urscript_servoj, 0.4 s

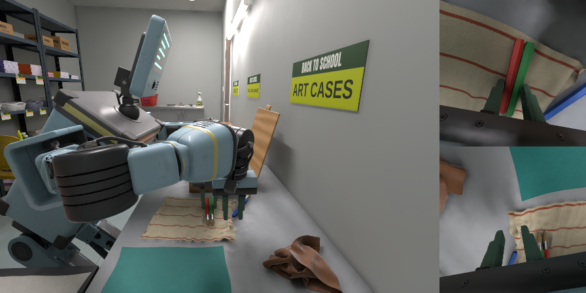R joints 142 50 -99 105 105 -86 -42, 518 -234 77, 1 11 -99, -99 -10 -2, 29. L joints 128 3 -89 94 92 -88 8, 442 -78 20, 1 -4 -100, 99 11 0, 29. Torso joints 273. Base. Camera 495 -791 398, -3 97 -23, 100 3 2
servoj([2.4785, 0.8756, -1.7276, 1.8341, 1.8285, -1.4952, -0.7281]) # right
rq_move(188) # right
servoj([2.2307, 0.0493, -1.5587, 1.6491, 1.6059, -1.5409, 0.1394]) # left
rq_move(188) # left
set_torso([0.273])
set_base([0.000, 0.000, 0.0000])

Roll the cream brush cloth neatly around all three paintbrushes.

servoj([2.2274, 0.0026, -1.5550, 1.5995, 1.6046, -1.5448, 0.0858]) # left
rq_move(195) # left
